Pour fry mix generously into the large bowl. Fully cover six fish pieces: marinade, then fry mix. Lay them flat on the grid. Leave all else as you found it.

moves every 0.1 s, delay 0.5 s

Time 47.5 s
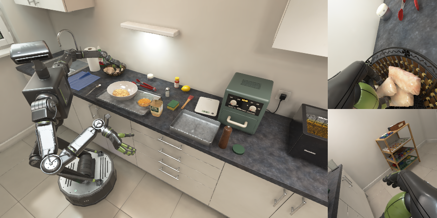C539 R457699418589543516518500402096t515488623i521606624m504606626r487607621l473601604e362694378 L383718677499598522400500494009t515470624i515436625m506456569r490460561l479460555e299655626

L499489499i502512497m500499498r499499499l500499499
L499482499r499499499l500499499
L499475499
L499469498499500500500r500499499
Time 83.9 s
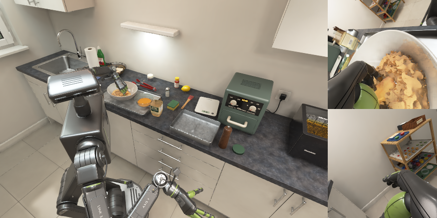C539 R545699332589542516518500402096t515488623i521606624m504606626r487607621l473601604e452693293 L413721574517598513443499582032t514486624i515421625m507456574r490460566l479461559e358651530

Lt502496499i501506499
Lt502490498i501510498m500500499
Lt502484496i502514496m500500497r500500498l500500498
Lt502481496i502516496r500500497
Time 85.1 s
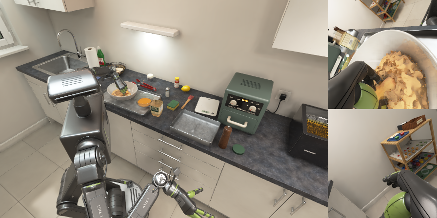C539 R545699333589542516518500402096t515488623i521606624m504606626r487607621l473601604e452693293 L413721574518598512444500583012t513473624i515437625m507456570r491460562l479461556e358651530

Ll500499498
Lm500499498r500499499
L500496500l500499499
L500486500r500498499
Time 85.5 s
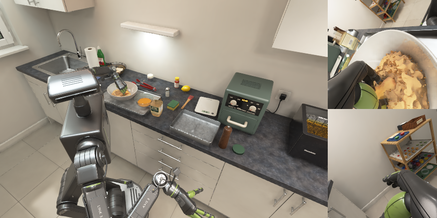C539 R545699333589542516518500402096t515488623i521606624m504606626r487607621l473601604e452693293 L413721574518598512444500583012t513473624i515437625m507456566r491460559l479460554e358651530

L497477496497500504500t502489498i501508498l500499499
L491473490493500510500t502493499i501504499
L483476484488500517500m499500502r500500501l501501501
L477484479483500523500t502490498i501507499
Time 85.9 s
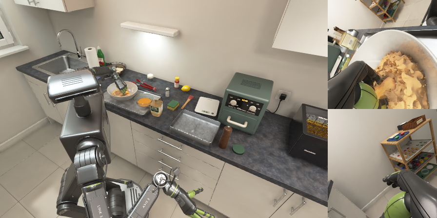C539 R545699333589542516518500402096t515488623i521606624m504606626r487607621l473601604e452693293 L413721574517598512444500583011t513472624i515437625m507456563r490459557l478459552e358651530

L479501482486500519500t501488497i501509498
L486519488493500510500t501487497i501511497m500500499r500499500
L498522498500500500500t501488497i501509497r500499499l500499499
L512514507505500493500i501510497
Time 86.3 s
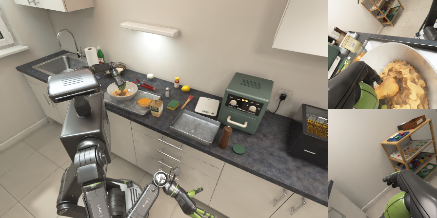C539 R545699333589542516518500402096t515488623i521606624m504606626r487607621l473601604e452693293 L409712571507600505444500583013t514474625i515436625m507455563r490458556l478458551e358649530

L520508512509500487500t502486497i502511497
L522506513512500484500t502485496i502512497
L518497511512500484500
L513485508510500486500
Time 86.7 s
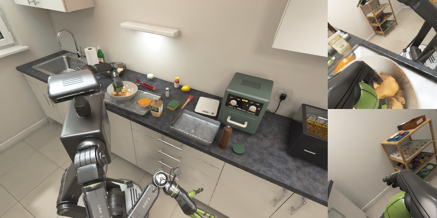C539 R546699333589542516518500402096t515488623i521606624m504606626r487607621l473601604e452693293 L400715565485598489443500582012t514473625i515436625m506455564r490458557l479459552e361647532

L501478513511500494500i501511497
L489479521512500502500t501489498i501508498r499500499
L482489526513500507500t501492498i500505498r499500500
L479502528514500508500i501506498m500500501r500500501l500500501
